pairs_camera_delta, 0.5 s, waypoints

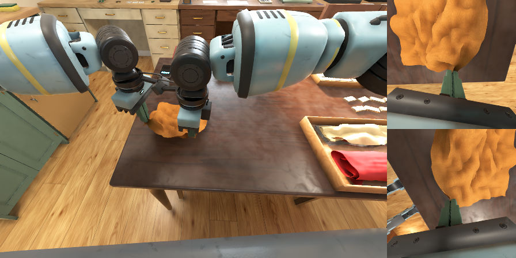R -5 8 424, -1 59 80, 14 -80 59, 1. L -157 -38 461, 0 60 80, -32 76 -57, 2. Base. Head -3 52. Camera 423, 0 -61 -79

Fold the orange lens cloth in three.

R: position x=+26 y=-34 z=-54 rotation rx=+1.0 ry=-2.0 rz=-2.9 grip=-1 | L: position x=+18 y=-24 z=-63 rotation rx=+1.3 ry=-3.8 rz=-5.0 grip=-1
